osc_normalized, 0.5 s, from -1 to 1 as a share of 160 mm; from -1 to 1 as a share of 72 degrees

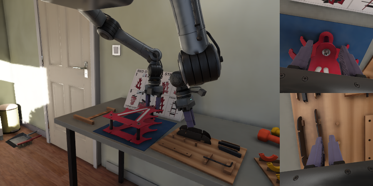R 339 -274 88, 0 -34 -94, -100 1 0, 14. L 463 -10 85, 0 0 -100, -3 -100 0, 56. Base. Camera -415 -477 400, 82 52 -24, 54 -84 4

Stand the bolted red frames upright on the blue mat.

[-0.001, 0.000, 0.001, 0.000, 0.000, 0.000, 0.62, 0.000, 0.000, 0.000, 0.000, 0.000, 0.000, 0.65, 0.000, 0.000, 0.000]
